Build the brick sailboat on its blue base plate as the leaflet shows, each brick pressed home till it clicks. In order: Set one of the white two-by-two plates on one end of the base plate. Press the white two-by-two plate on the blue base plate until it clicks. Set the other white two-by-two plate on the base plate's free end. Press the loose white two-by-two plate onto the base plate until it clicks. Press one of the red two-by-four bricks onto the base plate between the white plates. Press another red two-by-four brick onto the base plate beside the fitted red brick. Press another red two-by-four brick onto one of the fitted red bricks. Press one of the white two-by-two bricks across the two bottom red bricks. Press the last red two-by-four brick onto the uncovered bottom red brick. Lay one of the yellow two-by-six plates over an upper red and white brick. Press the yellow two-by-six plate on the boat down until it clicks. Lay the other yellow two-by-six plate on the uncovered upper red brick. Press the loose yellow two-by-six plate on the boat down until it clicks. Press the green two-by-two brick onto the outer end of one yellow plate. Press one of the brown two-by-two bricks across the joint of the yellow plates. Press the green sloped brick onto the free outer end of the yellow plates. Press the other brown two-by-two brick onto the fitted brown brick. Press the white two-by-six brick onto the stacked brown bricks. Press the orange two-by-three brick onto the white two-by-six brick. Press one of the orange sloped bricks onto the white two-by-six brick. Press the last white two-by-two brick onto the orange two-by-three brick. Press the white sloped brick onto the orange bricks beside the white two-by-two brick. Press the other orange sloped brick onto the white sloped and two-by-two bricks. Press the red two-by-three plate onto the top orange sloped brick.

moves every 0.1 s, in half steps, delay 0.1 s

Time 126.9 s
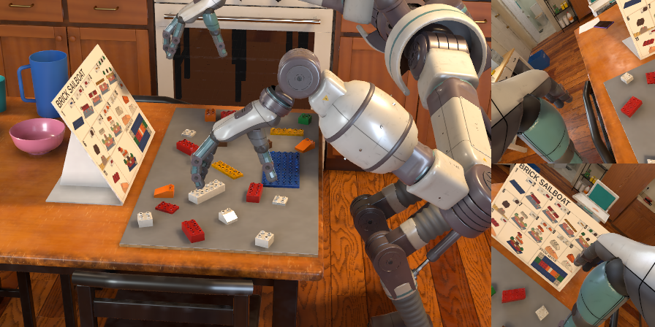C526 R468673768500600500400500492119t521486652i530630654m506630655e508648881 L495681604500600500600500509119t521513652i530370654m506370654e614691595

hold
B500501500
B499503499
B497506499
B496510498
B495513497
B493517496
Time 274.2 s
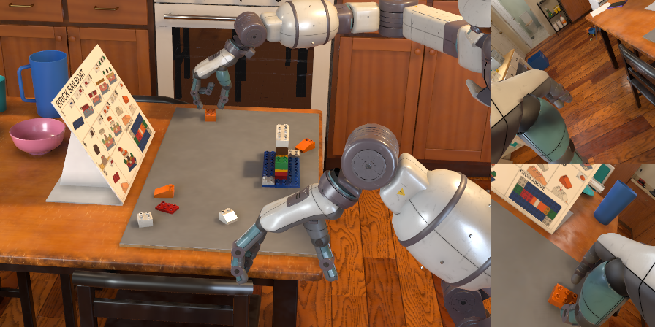C526 R476725800500600500400500500024t521527653i522588655m509555592e614664824 L516681521500600500600500493119t521513652i530370654m506370654e633691495

R500522497
R501512499
hold
hold
hold
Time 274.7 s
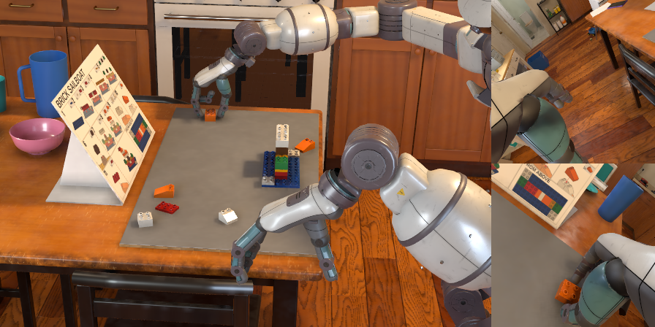C526 R476731799500600500400500499024t521527653i522588655m509555592e614666824 L516681521500600500600500493119t521513652i530370654m506370654e633691495

Rt500503500i500496500
Rt500504500i500494500
Rt500504500i501494500
Rt500504500i501494500
Rt500503500i501494500
Rt500499500i500499500
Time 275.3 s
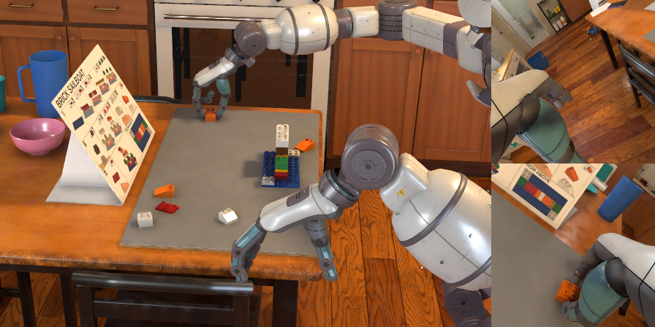C526 R476731799500600500400500499016t521532653i523582655m509555592e614666824 L516681521500600500600500493119t521513652i530370654m506370654e633691495

Rt501506499i501493498m500499499
Rt501514497i502486496m500499496
Rt502520495i503481494
Rm500500496
R500492500t502520495i503481494m500500496
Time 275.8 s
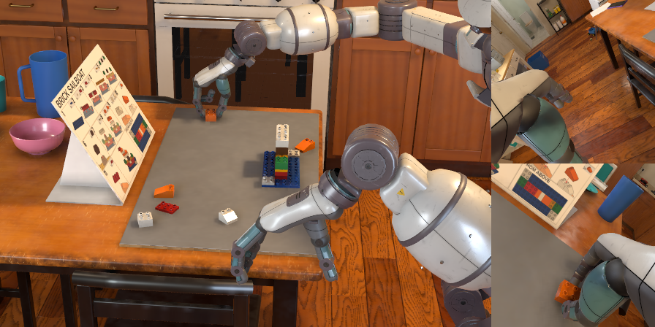C526 R476731799500600500400500499013t521533653i523579655m509554589e614666824 L516681521500600500600500493119t521513652i530370654m506370654e633691495

R500478500m500500496
R505460488m500500496e503484503
R517444469m500500496e510474507
R530442443500502500500
R543454423m500500496
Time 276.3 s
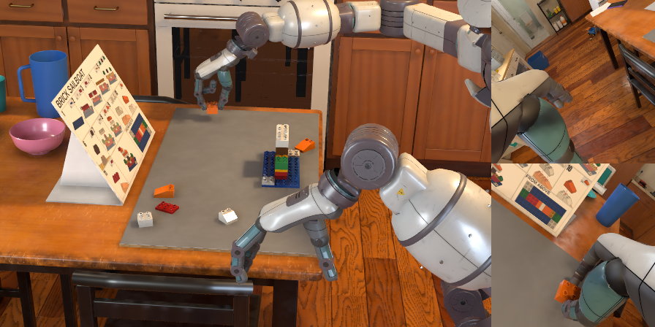C526 R478722795499600500400499499013t521533653i524579655m509554583e615663824 L516681522500600500600500493119t521513652i530370654m506370654e633691495

R547464408
R549468407499502499500
R550470405m500502498
R550470405500502497500e500490500
R550468405e496486499
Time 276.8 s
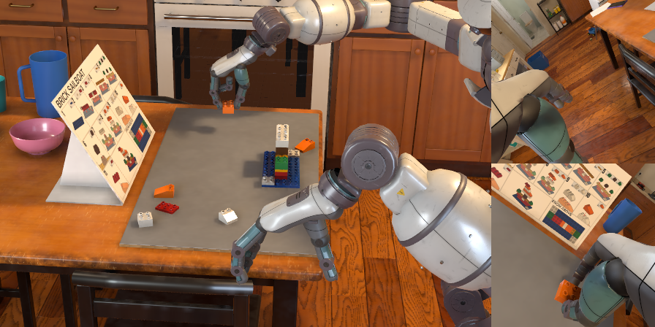C526 R491713772499600500400499501014t521533653i524579655m509555579e619661826 L516681522500600500600500493119t521513652i530370654m506370654e633691495

R549468407499502499500e490486496
R549470407e484490494
R549470407499502499500e478490491
R550470405e472492489
R550470405500502497500e468488488
